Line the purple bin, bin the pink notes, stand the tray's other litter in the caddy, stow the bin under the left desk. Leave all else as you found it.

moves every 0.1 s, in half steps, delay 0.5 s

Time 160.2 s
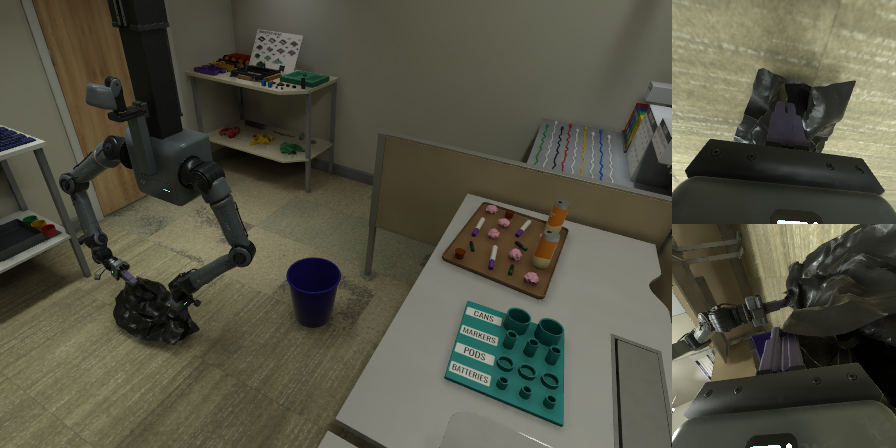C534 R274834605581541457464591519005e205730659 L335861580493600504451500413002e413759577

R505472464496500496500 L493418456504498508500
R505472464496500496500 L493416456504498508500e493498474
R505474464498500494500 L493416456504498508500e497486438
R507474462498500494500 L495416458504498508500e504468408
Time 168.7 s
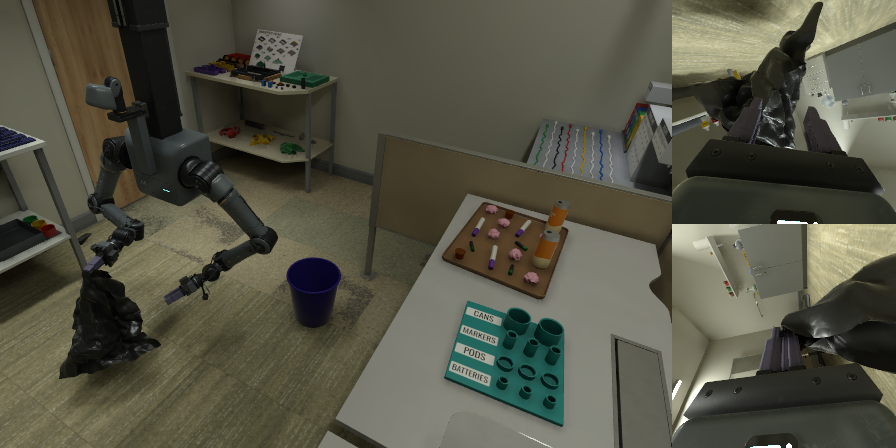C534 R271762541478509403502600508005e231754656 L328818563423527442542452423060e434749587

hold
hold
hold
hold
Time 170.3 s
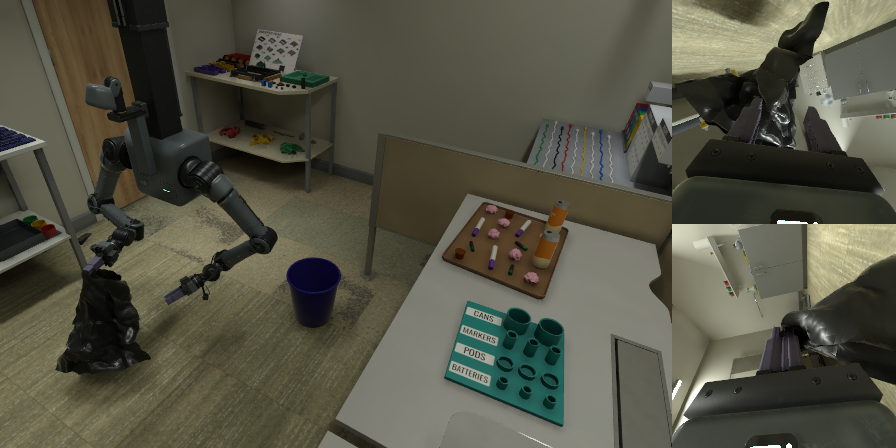C534 R272762541478509403502600508005e231754656 L328818563423526442542452423060e434749587

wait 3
R500498482500508500500 L488494502506488506500
R501494464500514500500 L476490505512476512500
R501494458500518500500 L470488507514472514500e461528545
R499494458500520500500e567530462 L472488505512472512500
R499494458500520500500e569526462 L472488505512472512500
R501494458502518500500 L472490507514472512500
R501494460502518500500 L472490507514472512500
R499494460500520500500 L472488507512472512500
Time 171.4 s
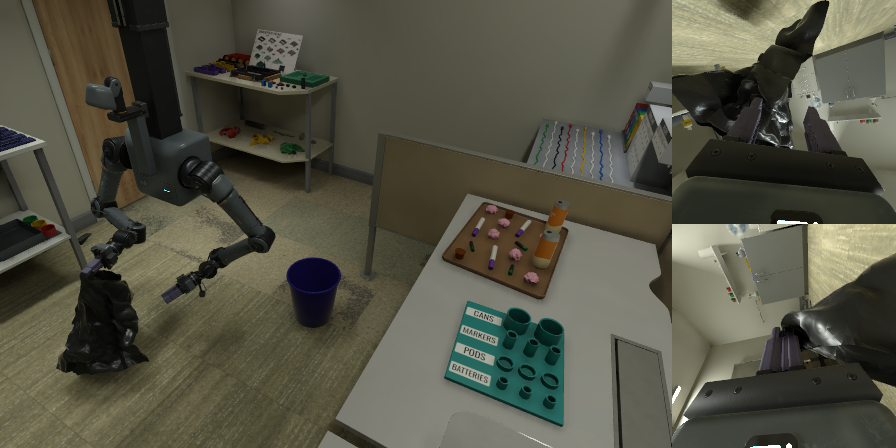C534 R272761536472508405502600508005e236757652 L325816564429526435553459426060e431751592

R499494458500520500500 L472488507512472512500
R503494458500518500500 L472490507514472512500
R503494460500518500500 L472490507514472512500e441502559
R501494460500518500500 L472488509512472514500e440496567
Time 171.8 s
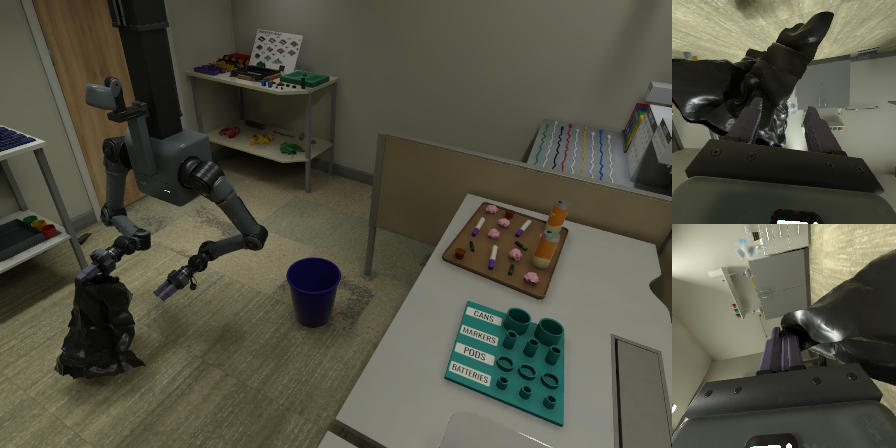C534 R272759526456509410504600508005e253763641 L318814565443527422573474437060e419757605

R501494462500518498500 L474490509512472514500e437494562
R501494466500516498500 L474490509514474512500e437490558
R501496472502512500500 L478492507510480508500e447486549
R502498482502508500500 L486494504506486506500e461488535
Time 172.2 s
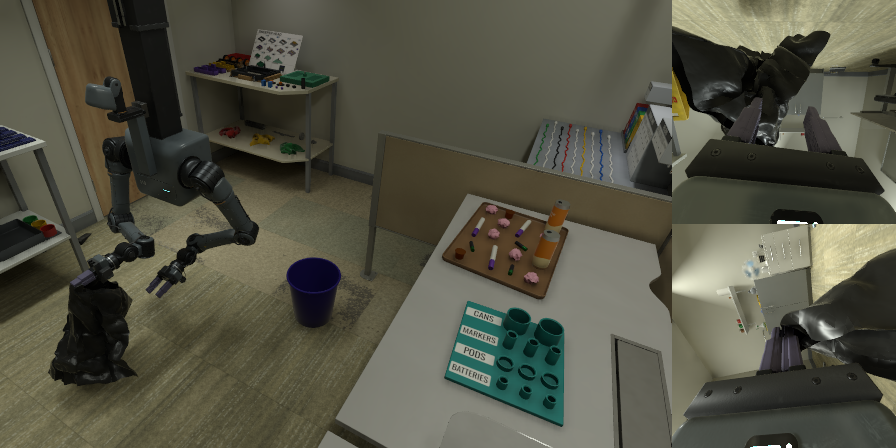C534 R272758516444508418505600507005e266763629 L312811567458531415587486452060e407759617

R502498490500504500500e508492480 L492498502504490504500e476494519
R502498494e498494484 L496500502e488498508
R500500498500502500500
hold
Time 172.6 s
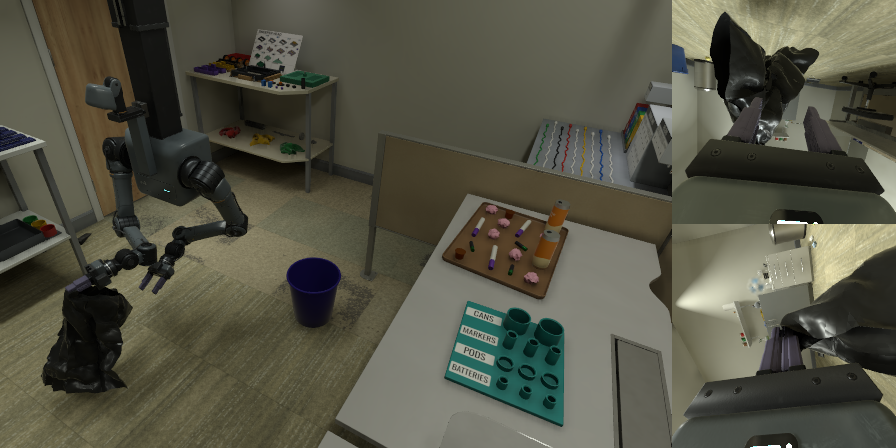C534 R272757509435509425506600507005e277761619 L306809569472536411595498469060e394757630

R500500500
hold
hold
hold
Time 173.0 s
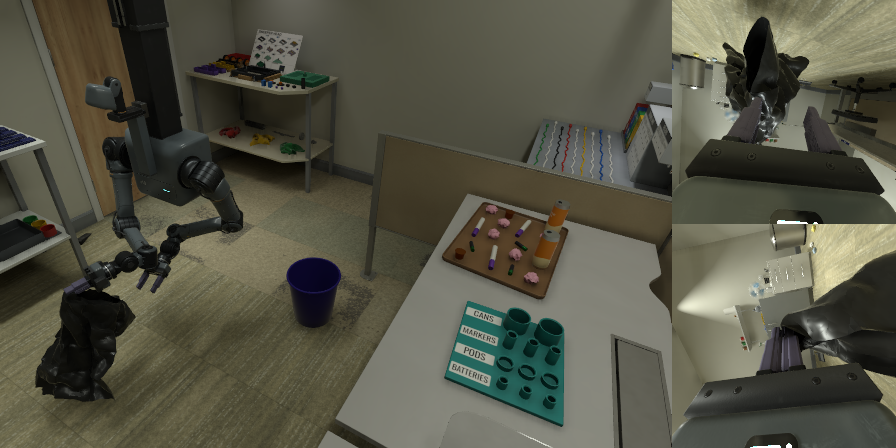C534 R272757507433509427506600507005e278759616 L305809569475537411596500473060e391756632

hold
hold
hold
hold
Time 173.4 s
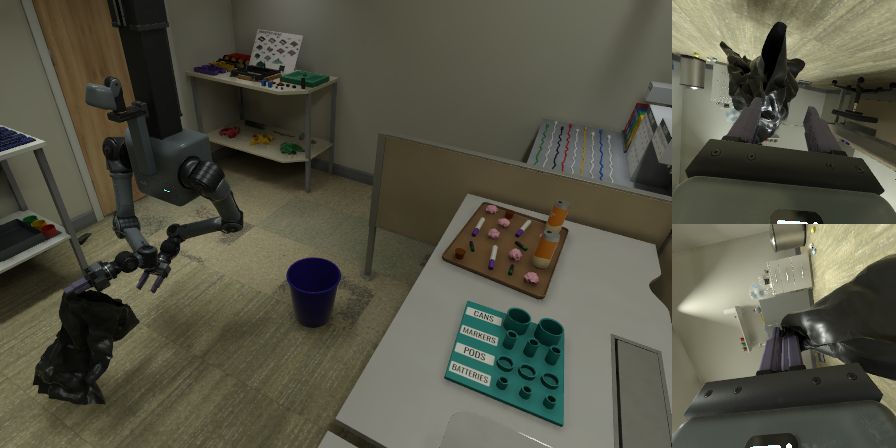C534 R272757507433509427506600507005e278759616 L305809569475537411596500473060e391756632

hold
hold
hold
hold
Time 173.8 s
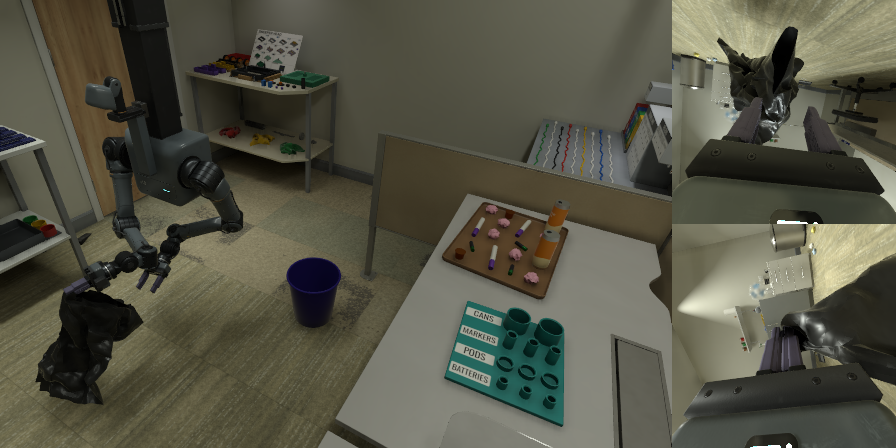C534 R272757507433509427506600507005e278759616 L305809569475537411596500473060e391756632

hold
hold
hold
hold
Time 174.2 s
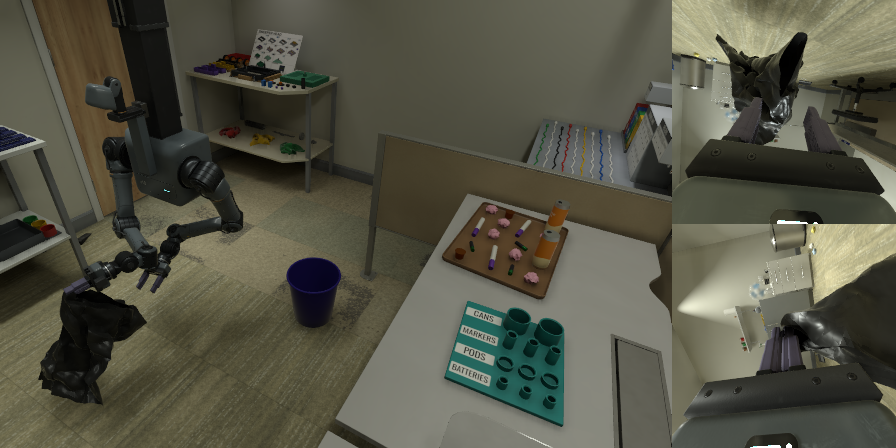C534 R272757507433509427506600507005e278759616 L305809569475537411596500473060e391756632

hold
hold
hold
hold
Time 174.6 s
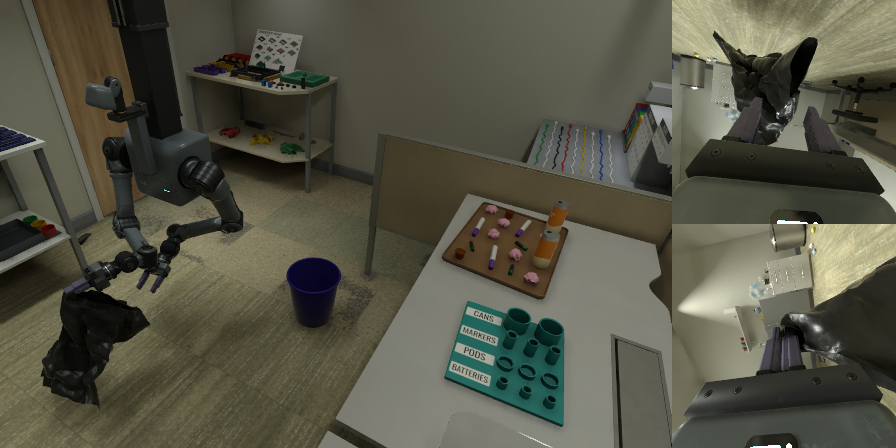C534 R272757507433509427506600507005e278759616 L305809569475537411596500473060e391756632

hold
hold
hold
hold
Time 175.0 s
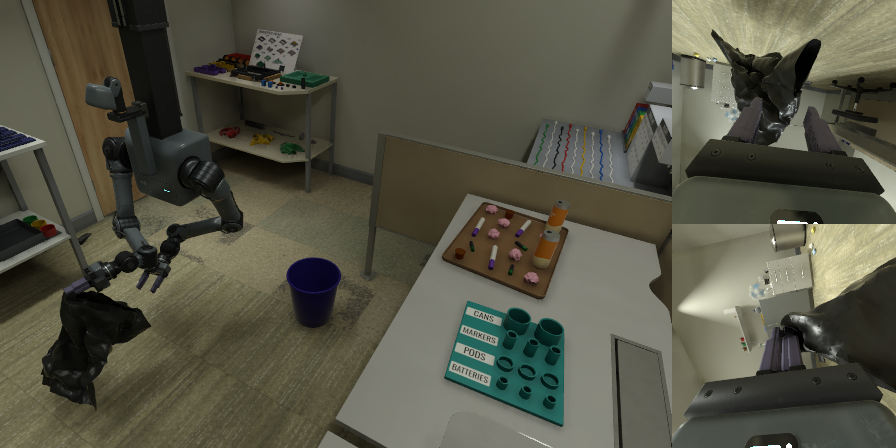C534 R272757507433509427506600507005e278759616 L305809569475537411596500473060e391756632

hold
hold
hold
hold
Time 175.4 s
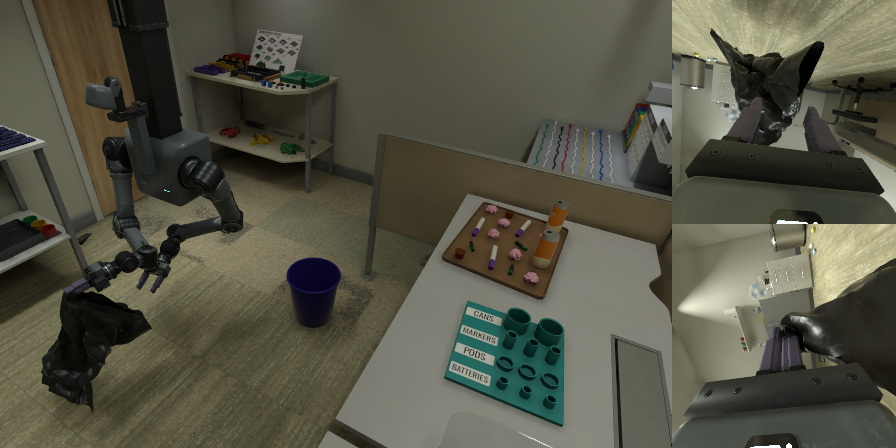C534 R272757507433509427506600507005e278759616 L305809569475537411596500473060e391756632

hold
hold
hold
hold
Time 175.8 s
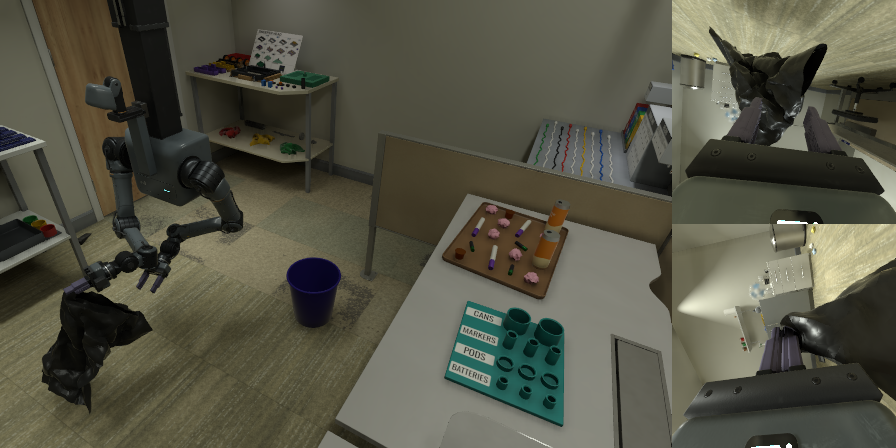C534 R272757507433509427506600507005e278759616 L305809569475537411596500473060e391756632

hold
hold
hold
hold
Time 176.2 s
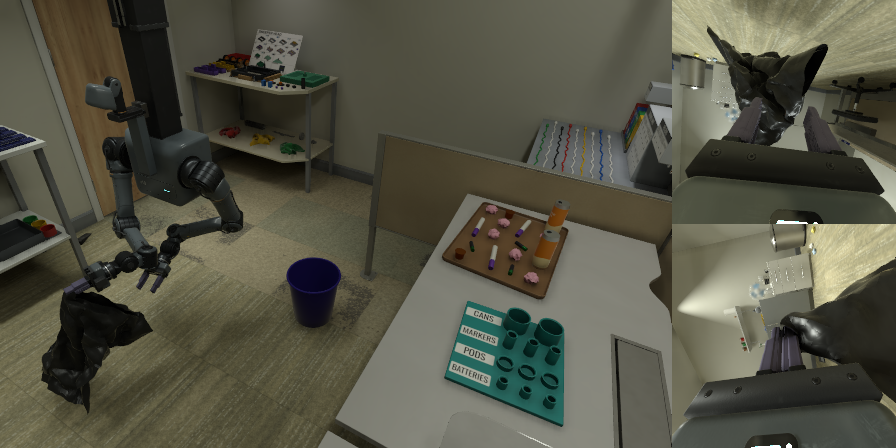C534 R272757507433509427506600507005e278759616 L305809569475537411596500473060e391756632

hold
hold
hold
hold
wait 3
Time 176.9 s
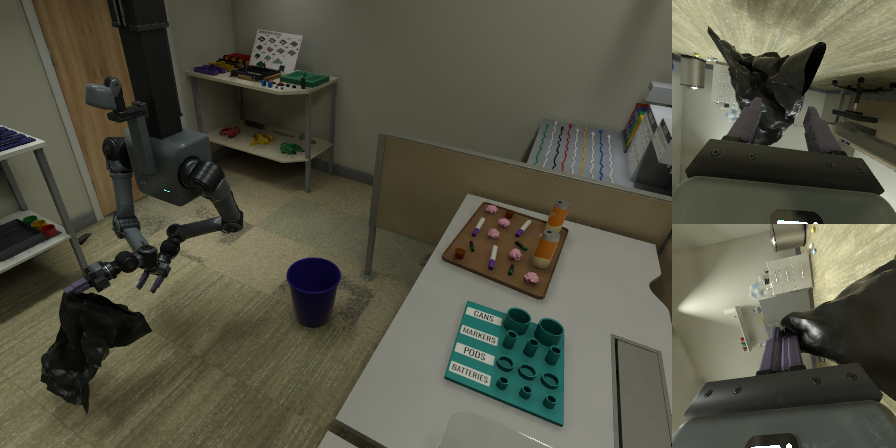C534 R272757507433509427506600507005e278759616 L305809569475537411596500473060e391756632

hold
hold
hold
hold
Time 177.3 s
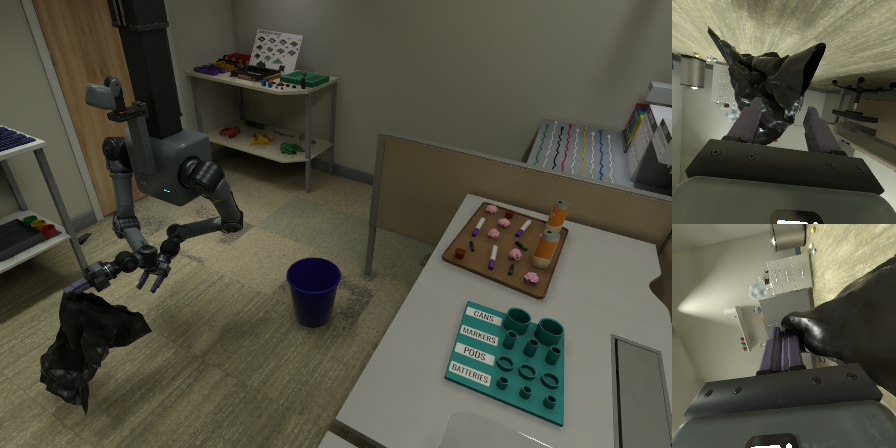C534 R272757507433509427506600507005e278759616 L305809569475537411596500473060e391756632

hold
hold
hold
hold
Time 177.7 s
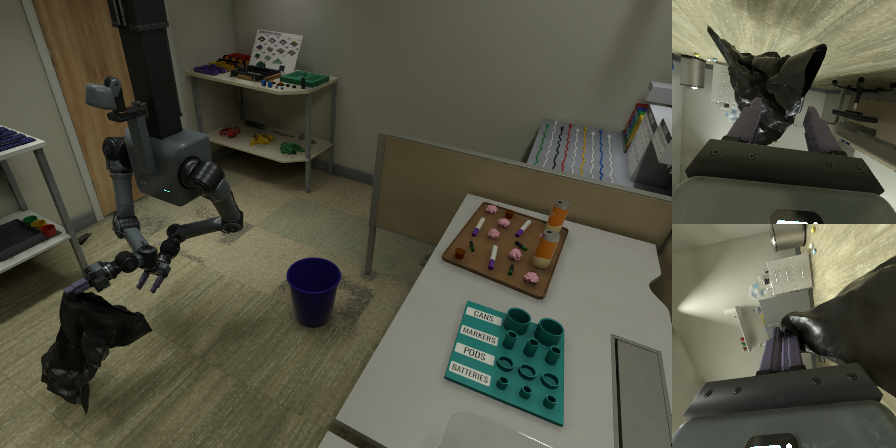C534 R272757507433509427506600507005e278759616 L305809569475537411596500473060e391756632

hold
hold
hold
hold
hold
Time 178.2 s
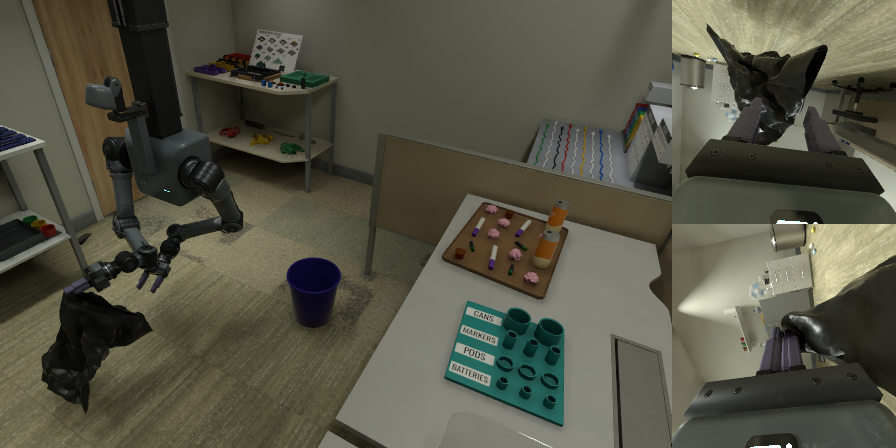C534 R272757507433509427506600507005e278759616 L305809569475537411596500473060e391756632

hold
hold
hold
hold
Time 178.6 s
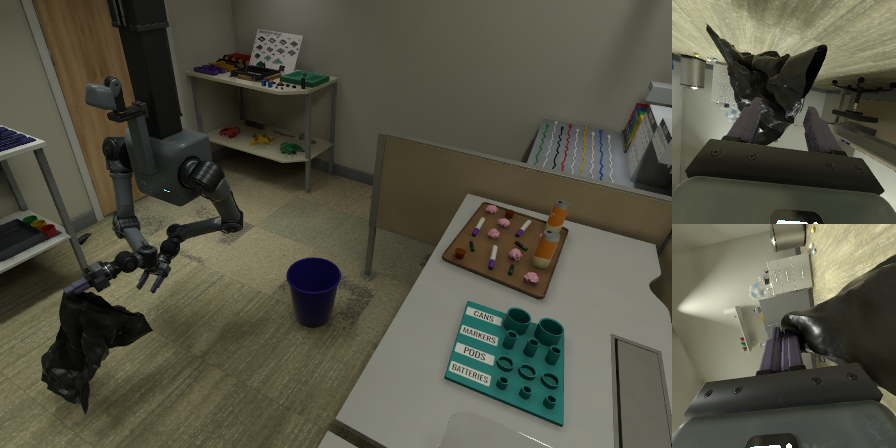C534 R272757507433509427506600507005e278759616 L305809569475537411596500473060e391756632

hold
hold
hold
hold
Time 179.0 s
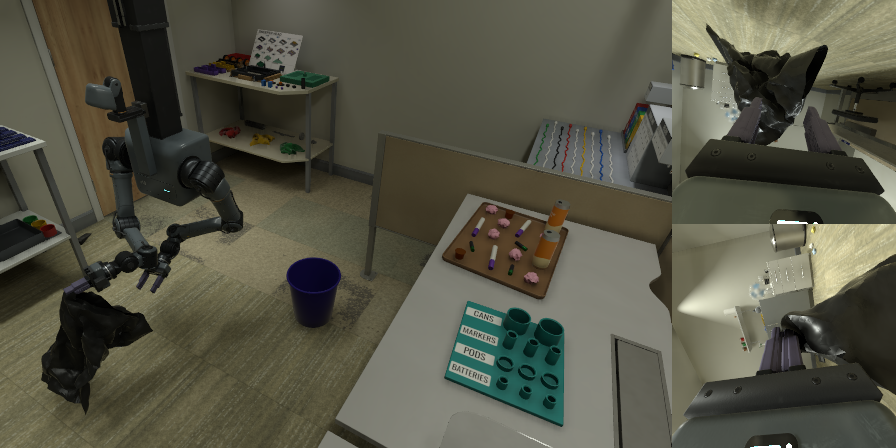C534 R272757507433509427506600507005e278759616 L305809569475537411596500473060e391756632

hold
hold
hold
hold
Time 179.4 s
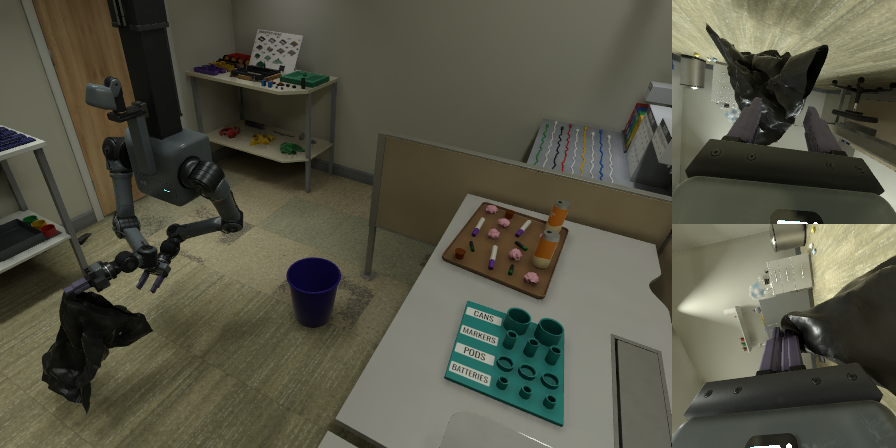C534 R272757507433509427506600507005e278759616 L305809569475537411596500473060e391756632

hold
hold
hold
hold
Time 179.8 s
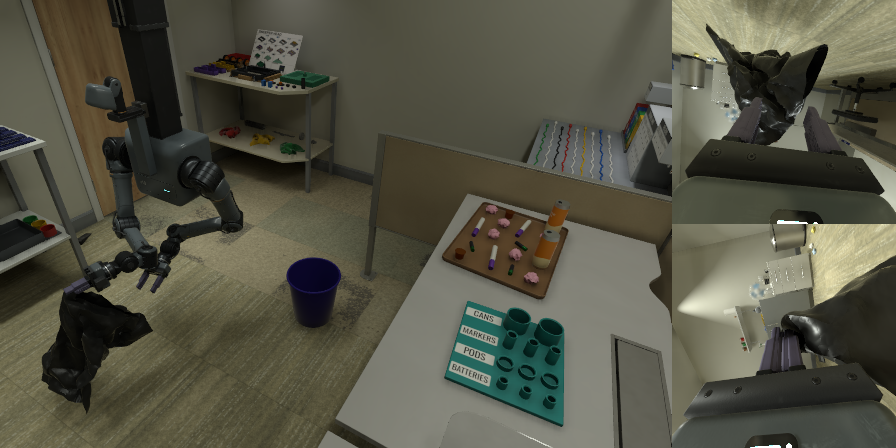C534 R272757507433509427506600507005e278759616 L305809569475537411596500473060e391756632

hold
hold
hold
hold
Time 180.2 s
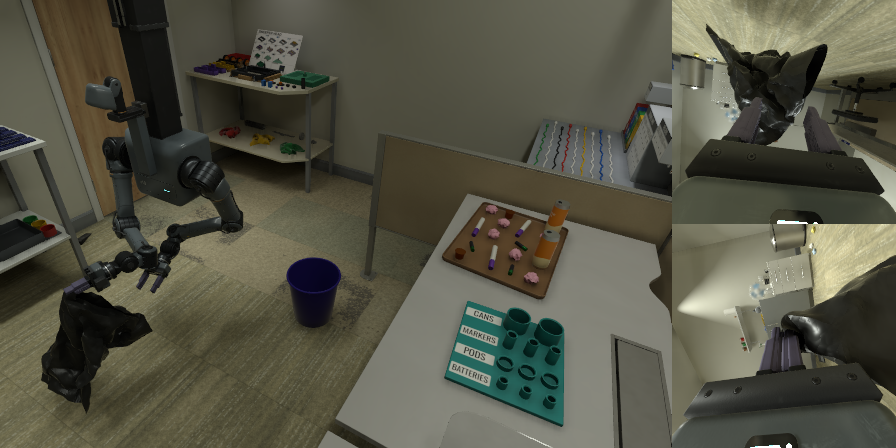C534 R272757507433509427506600507005e278759616 L305809569475537411596500473060e391756632

hold
hold
hold
hold
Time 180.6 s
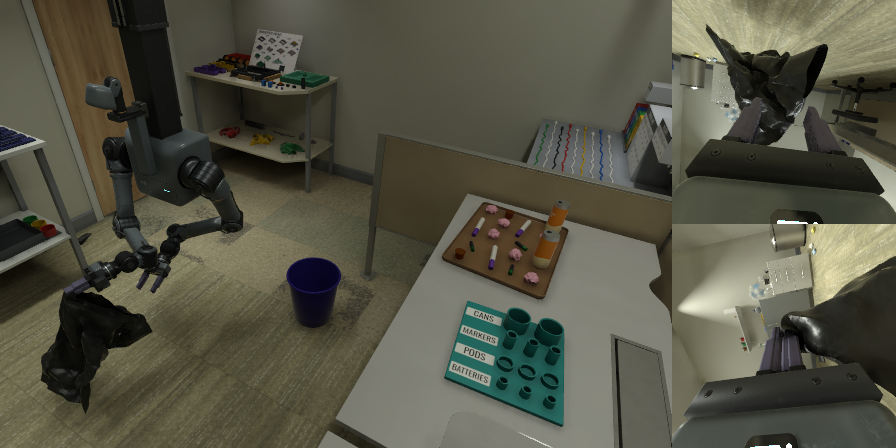C534 R272757507433509427506600507005e278759616 L305809569475537411596500473060e391756632

hold
hold
hold
L516504488500514502500
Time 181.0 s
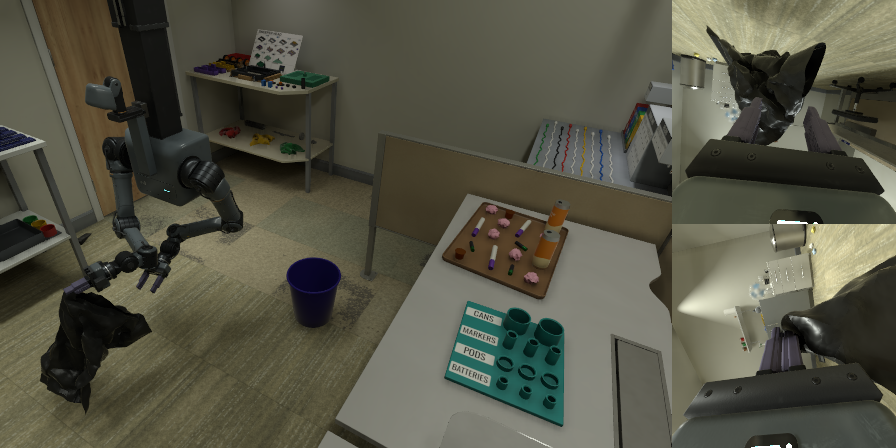C534 R272757507433509427506600507005e278759616 L305809569475537411596500473060e391756632

L531510475500528502500
L543512467498532500500
L543512467498534500500
L537512471498534502500
L533510473500534502500
L533512475500534500500
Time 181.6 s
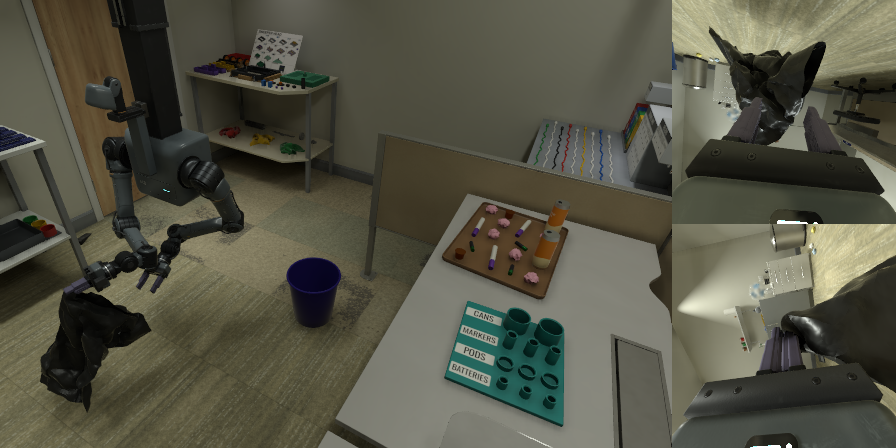C534 R271757508433509427506600507005e278759616 L307810568469537413594501466060e401757627

L537512475498532500500
L539512473498532502500
R502500498 L537512473498532502500
L530510479498526500500
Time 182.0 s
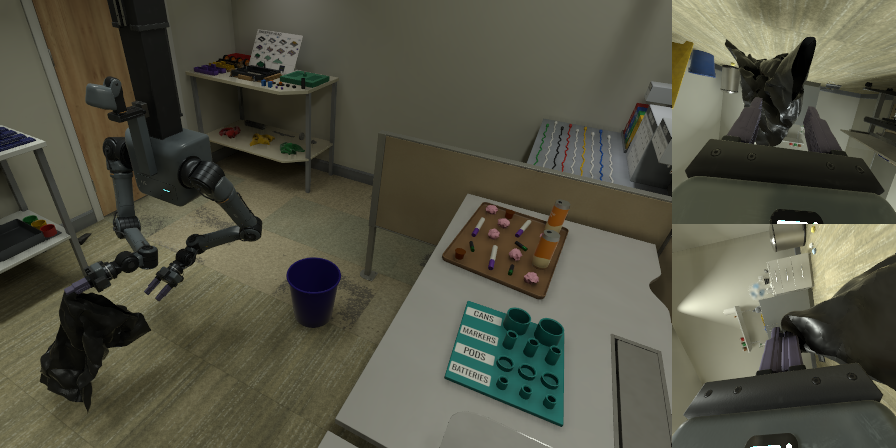C534 R272757507433509427506600507005e278759616 L316812561447536423583501444060e422755612

L520506488500518500500
L508504496500510502500
L502502498500506502500
hold
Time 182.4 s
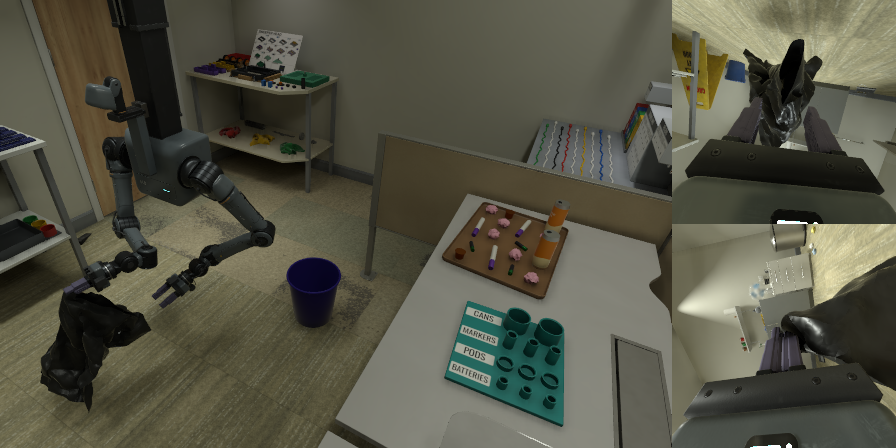C534 R272757507433509427506600507005e278759616 L324815555430535438566501425060e436748595

L502500500
hold
hold
hold
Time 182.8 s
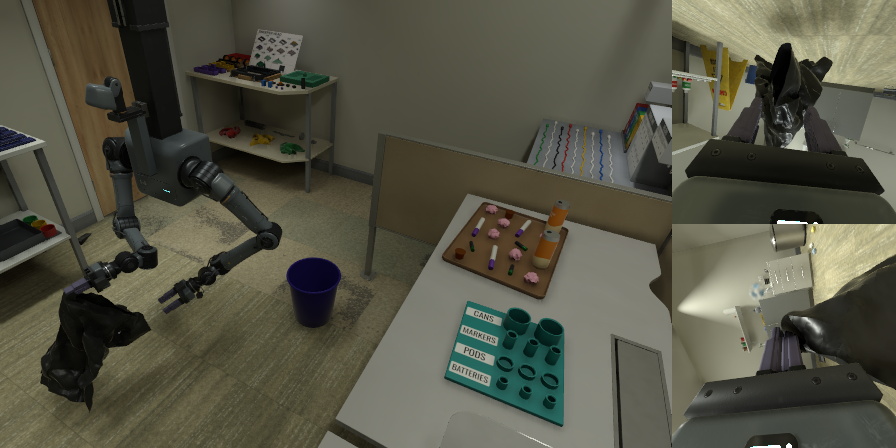C534 R272757507433509427506600507005e278759616 L328816552423534447557501418060e440744589

hold
L498502498500498500474
L488516490494488504500
L476530485490478508500
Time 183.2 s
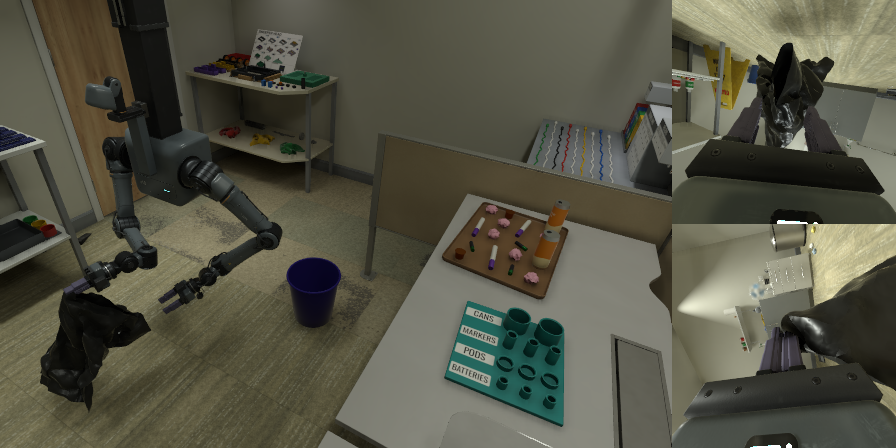C534 R272757507433509427506600507005e278759616 L328816552422534447556501417060e440744588

L466534485488474512500
L466534485488472512500
L470532483490476510500
L473526477492480508500
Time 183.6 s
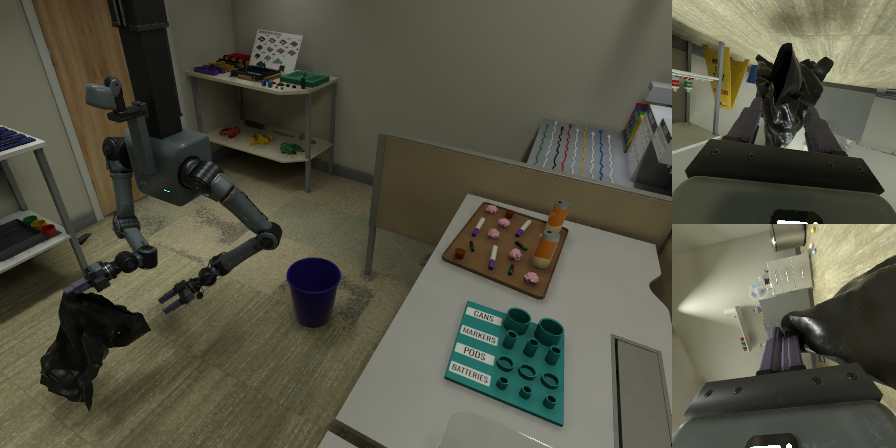C534 R272757507433509427506600507005e278759616 L327818551424532444559500420060e438746591

L479516472
L479510472498496500500
L481506470e478510481
L479506474
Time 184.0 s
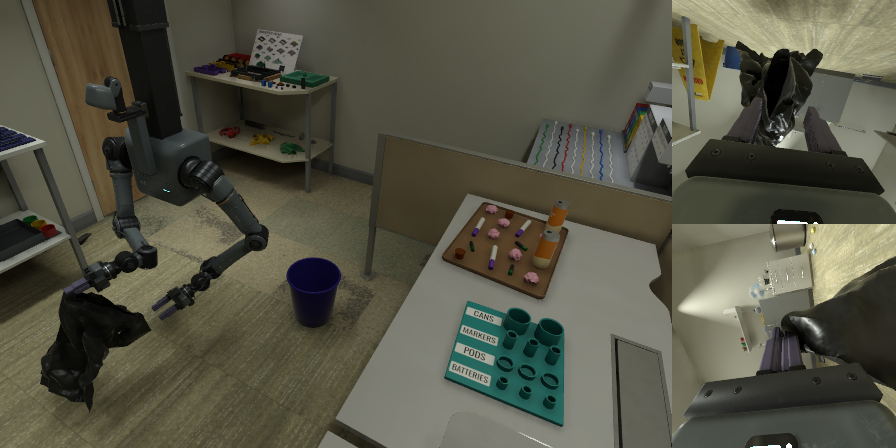C534 R272757507433509427506600507005e278759616 L320825548434520428574500432053e420757602

L477506475
L477506477
L488504486
hold
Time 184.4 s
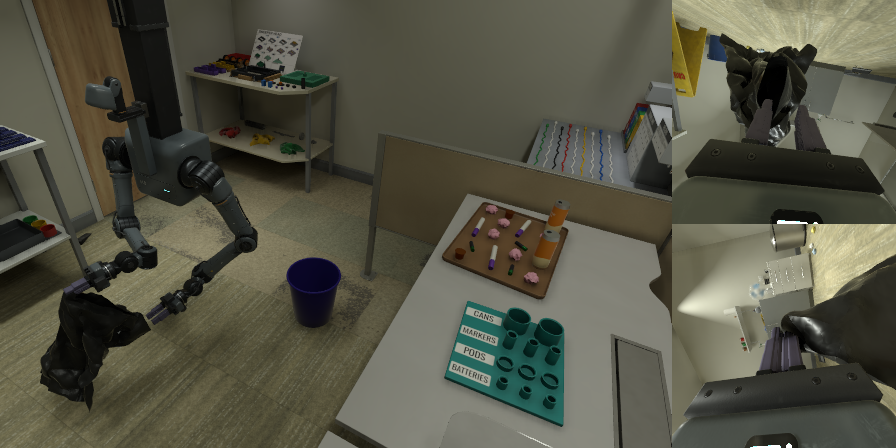C534 R272757507433509427506600507005e278759616 L315828542437517424577500436034e411761602

L502500500
hold
hold
hold
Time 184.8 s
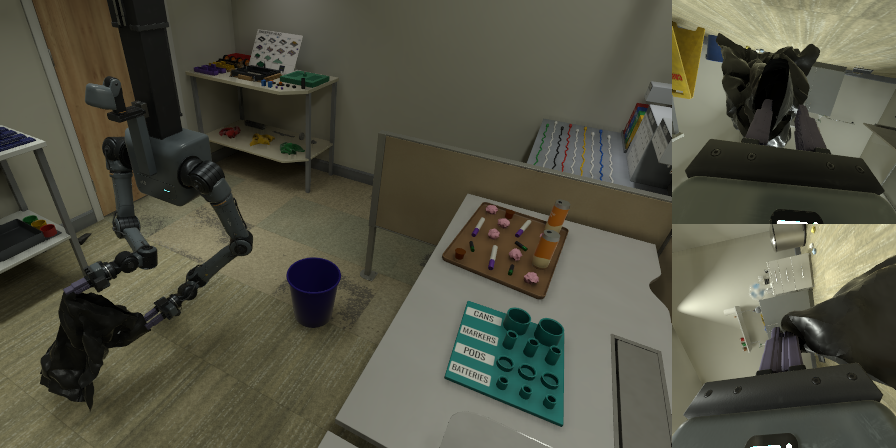C534 R272757507433509427506600507005e278759616 L311829537437517424577500436034e407762599

L500500500500500500466
L500500500
hold
hold
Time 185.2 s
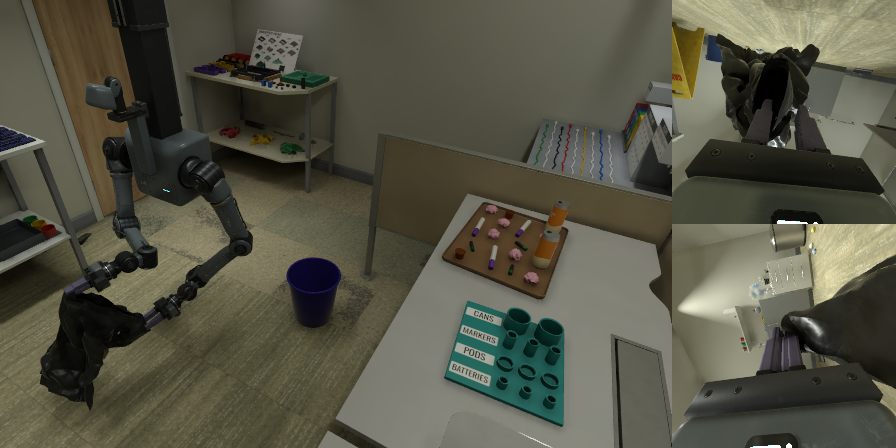C534 R272757507433509427506600507005e278759616 L311829537437518424577499436034e407762599

hold
hold
hold
hold
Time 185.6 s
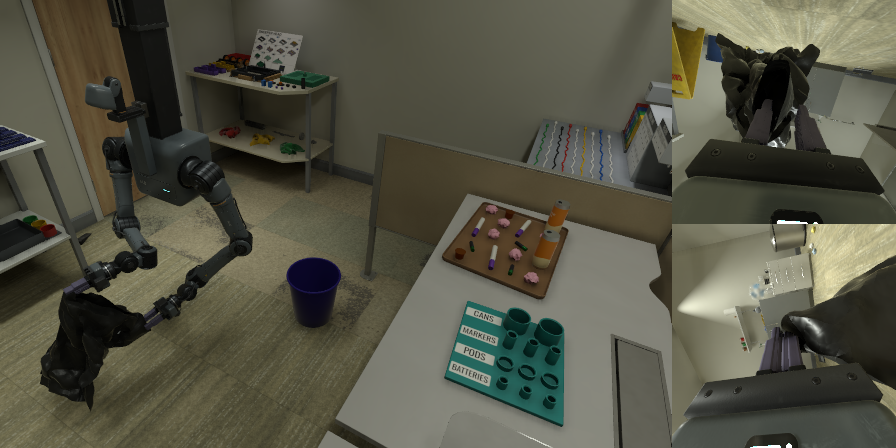C534 R272757507433509427506600507005e278759616 L311829537437518424577499436021e407762599

hold
hold
hold
hold
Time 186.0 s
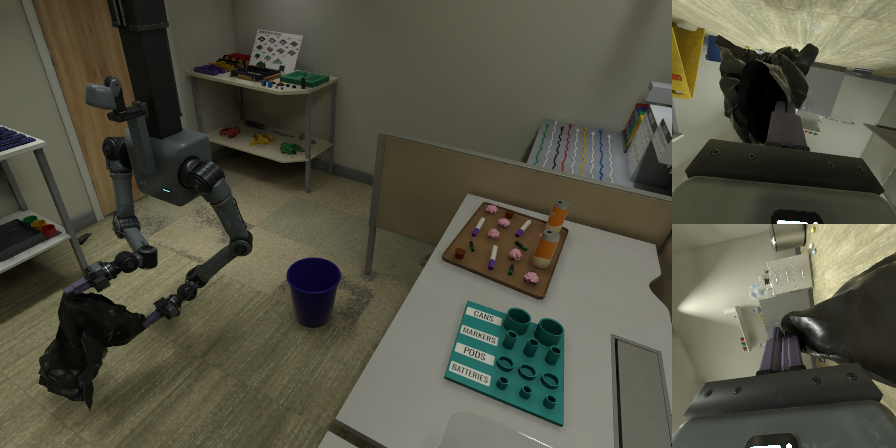C534 R272757507433509427506600507005e278759616 L311829537437518424577500436002e407762599

hold
R490512518500492496500e485518540 L502480492492506490500
R481524538500484490500e474530583 L504462484482512480500
R479528549500480488500e472530601 L506456484477514475500
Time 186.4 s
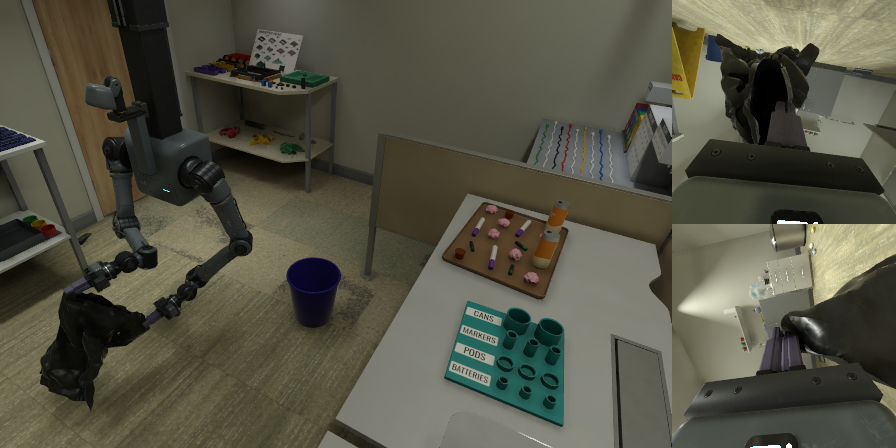C534 R272757507433509427506600507005e278759616 L311829537437518424577500436002e407762599

R479526549500482490500e474522599 L504456488477512475500
R477528547500482490500e458514587 L504456486477512477500
R477526543500482490500 L504456480477512477500
R477526541502482488500 L501456478477514477500
R477526543502482488500 L502456480477514477500
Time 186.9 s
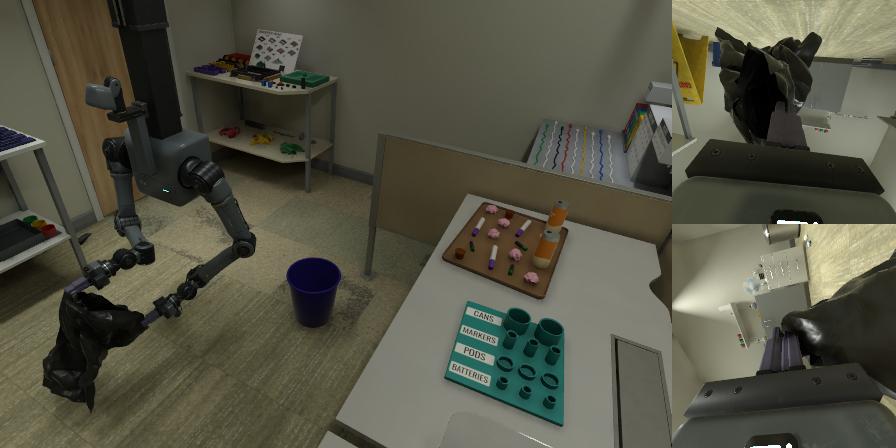C534 R269761513441513421512599508005e274764630 L312822534434517427571483432002e414760594

R479526545500480490500 L504456484477514477500
R481528546500480490500 L504456486477512477500
R481528546502482488500 L504458484477512477500
R479526545502482488500 L504458482477512477500
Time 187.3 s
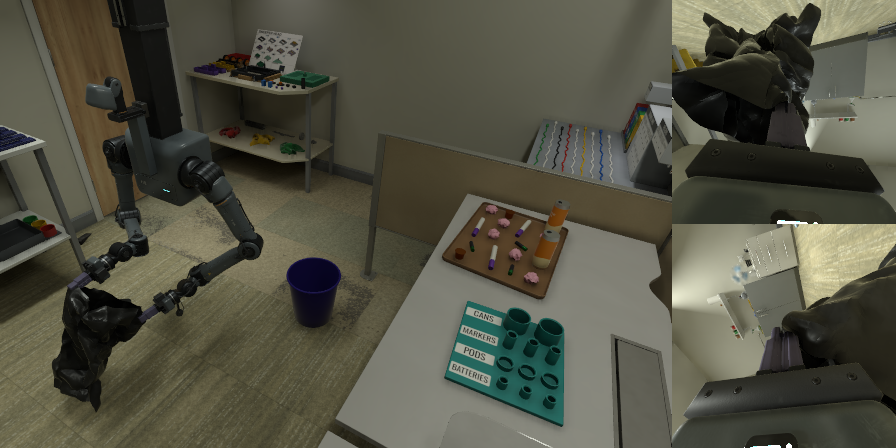C534 R264767523453518414518598510005e262765648 L313813531431518430560459431002e422757585

R479526543500482488500 L504456480477514477500
R479524543500482488500 L504456482477514475500
R479526547502480490500 L504456480477512475500
R479526547502482490500 L504458484477512477500
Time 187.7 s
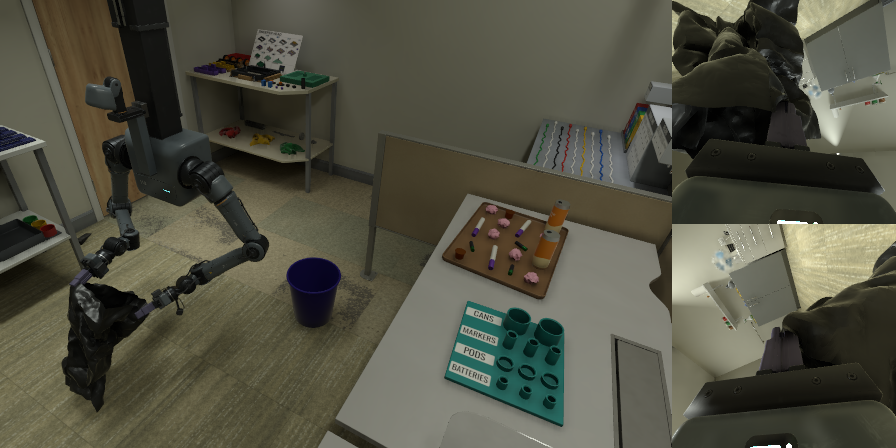C534 R260773534468522408525596514005e246761663 L313803527427519434544438435002e428752577

R483522538500484490500 L504458484477514477500
R489516528500488492500 L504460482479512478500
R492512520500492494500 L506466484484510482500
R494510514500494496500 L504476488488508486500
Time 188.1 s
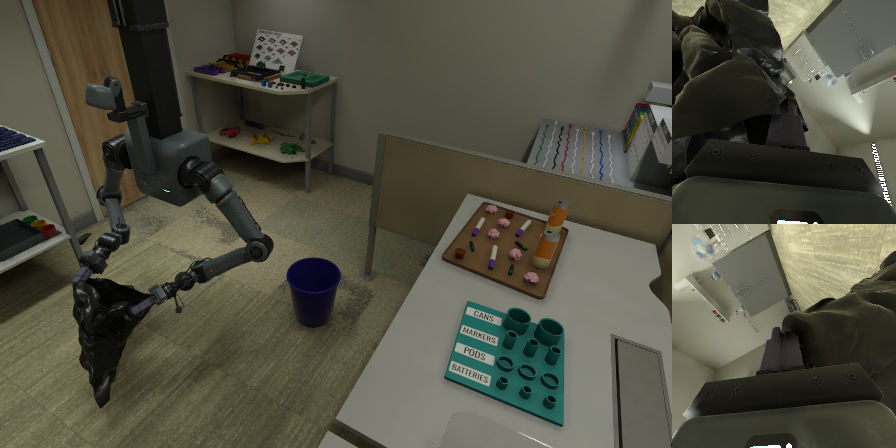C534 R256778543483525405531593519005e230750674 L314793523425522438524421443002e434745570

R496508510 L502488494494504492500
R496504508500498500500 L500494498496502496500
R496500504500498500500 Le500496492
L500500500500500500500
